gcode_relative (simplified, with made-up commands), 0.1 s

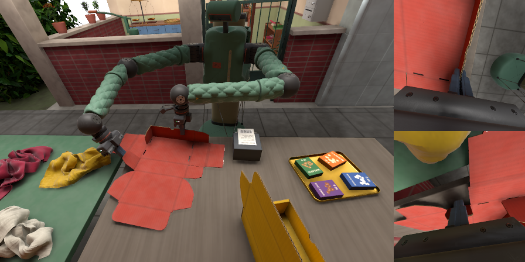R 1019 -312 45, -3 47 -88, -100 -6 0, 0. L 824 -102 66, 1 -6 -100, -100 -7 -1, 3. Base. Camera 1466 175 635, -74 -23 -63, -25 97 -6

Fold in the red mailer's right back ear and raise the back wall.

T1 G91 G1 X-0.5 Y6.3 Z4.0 A-2.8 B-0.2 C0.0 S0.0
T2 G91 G1 X0.0 Y-1.3 Z-1.3 A0.7 B-0.2 C-0.2 S0.0
M100 (base) 0.0 0.1 0.1
